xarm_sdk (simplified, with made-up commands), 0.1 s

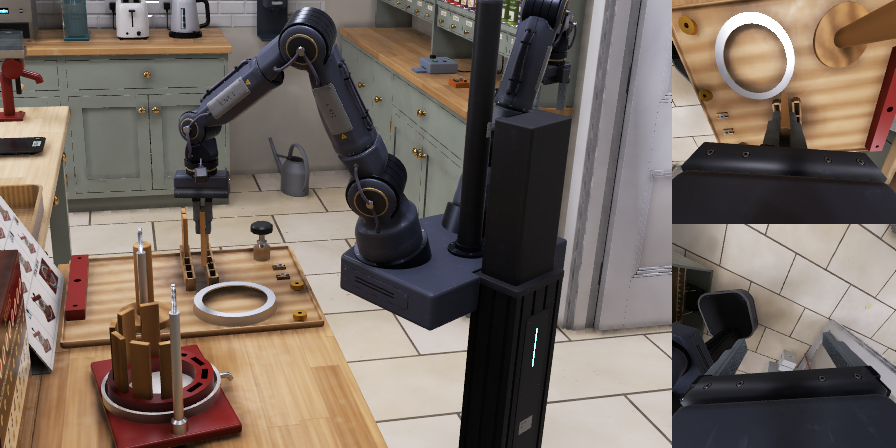R 183 -567 1166, 0 0 -100, 0 -100 0, 110. L 341 433 1022, 0 0 -100, 64 77 0, 9. Base. Camera -1118 1427 1704, 68 -64 -36, -68 -73 3
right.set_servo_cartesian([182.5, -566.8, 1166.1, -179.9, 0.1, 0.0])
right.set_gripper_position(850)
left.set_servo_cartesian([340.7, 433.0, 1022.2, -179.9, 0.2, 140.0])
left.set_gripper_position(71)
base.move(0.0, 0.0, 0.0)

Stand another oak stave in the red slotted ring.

right.set_servo_cartesian([182.4, -566.8, 1166.1, -179.9, 0.1, 0.0])
left.set_servo_cartesian([295.5, 466.4, 1021.8, -180.0, -0.1, 135.8])
left.set_gripper_position(0)
